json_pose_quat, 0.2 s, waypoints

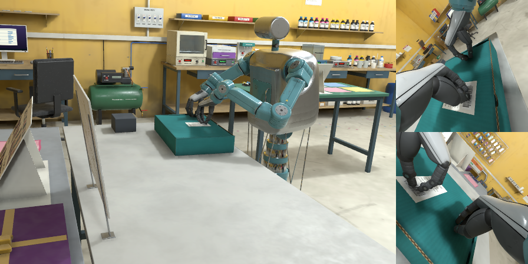R 514 -37 94, 14 2 -99, 98 13 15, 4, tips 15 37 124, 21 56 125, 4 56 125. L 507 102 93, 5 -6 -100, -54 84 -8, 4, tips 16 -37 124, 21 -56 125, 4 -57 125. Base. Camera 1246 1865 568, -36 -89 -27, -93 36 5
{"right": {"position": [0.514, -0.037, 0.094], "rotation": [0.047, 0.656, 0.751, 0.056], "gripper": 0.004, "thumb": [0.015, 0.037, 0.124], "index": [0.021, 0.056, 0.125], "middle": [0.004, 0.056, 0.125]}, "left": {"position": [0.507, 0.102, 0.093], "rotation": [0.015, -0.281, 0.959, -0.036], "gripper": 0.004, "thumb": [0.016, -0.037, 0.124], "index": [0.021, -0.056, 0.125], "middle": [0.004, -0.057, 0.125]}, "base": [0.000, 0.000, 0.000]}

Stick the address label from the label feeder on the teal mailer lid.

{"right": {"position": [0.514, -0.037, 0.090], "rotation": [0.048, 0.657, 0.751, 0.054], "thumb": [0.016, 0.036, 0.125]}, "left": {"position": [0.495, 0.104, 0.089], "rotation": [0.012, -0.288, 0.957, -0.033], "gripper": 0.007, "thumb": [0.016, -0.034, 0.125], "index": [0.021, -0.057, 0.125], "middle": [0.004, -0.057, 0.126]}}
